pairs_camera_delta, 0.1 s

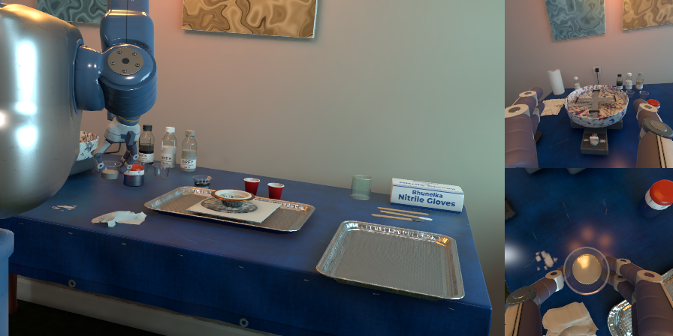R -372 -4 1449, -37 80 47, 71 -9 70, 45, tips 0 -35 145, 12 28 147, -12 25 147. L -736 -214 1411, 18 -11 98, 95 27 -14, 126, tips 0 75 145, 12 -74 147, -12 -74 147. Camera 414, 8 -98 -20

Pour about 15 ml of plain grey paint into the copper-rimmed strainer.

R: position x=+18 y=-8 z=-1 rotation rx=-0.5 ry=+8.8 rz=+1.9 grip=-15 thumb thumb_x=+0 thumb_y=+5 thumb_z=+0 index index_x=+0 index_y=-5 index_z=-1 middle middle_x=+0 middle_y=-2 middle_z=-1 | L: position x=+0 y=+0 z=+0
